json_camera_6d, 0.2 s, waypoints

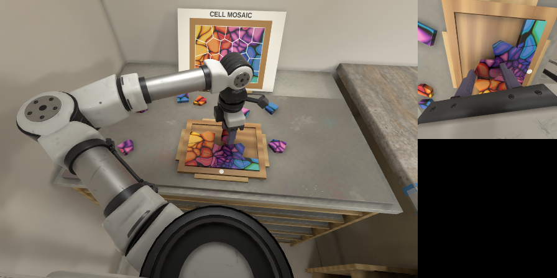R 61 -19 604, 0 60 80, 22 78 -59, 55. Base. Head 5 53. Camera 547, 0 -60 -80
{"arm": {"position": [0.061, -0.019, 0.604], "rotation": [0.977, -0.174, 0.126, 0.215, 0.778, -0.590], "gripper": 0.055}, "base": [0.000, 0.000, 0.000], "head": [0.091, 0.927]}

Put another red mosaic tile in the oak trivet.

{"arm": {"position": [0.043, -0.019, 0.615], "rotation": [0.966, -0.208, 0.152, 0.258, 0.770, -0.583], "gripper": 0.050}, "base": [0.000, 0.000, 0.000], "head": [0.089, 0.925]}
